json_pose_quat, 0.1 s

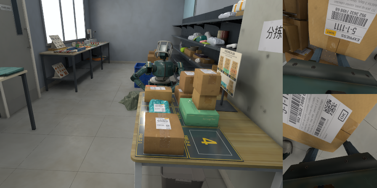R 360 -193 323, -5 -4 -100, 62 -78 0, 76. L 444 -16 325, 18 4 -98, -98 8 -18, 45. Base. Camera 2514 -447 1307, -94 6 -34, 5 100 3
{"right": {"position": [0.360, -0.193, 0.323], "rotation": [0.009, 0.944, 0.329, -0.029], "gripper": 0.076}, "left": {"position": [0.444, -0.016, 0.325], "rotation": [0.080, -0.678, 0.729, -0.047], "gripper": 0.045}, "base": [0.000, 0.000, 0.000]}

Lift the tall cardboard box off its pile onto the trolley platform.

{"right": {"position": [0.366, -0.183, 0.308], "rotation": [0.004, 0.942, 0.335, -0.018], "gripper": 0.071}, "left": {"position": [0.437, -0.027, 0.308], "rotation": [0.073, -0.672, 0.735, -0.054], "gripper": 0.044}, "base": [0.000, 0.000, 0.001]}
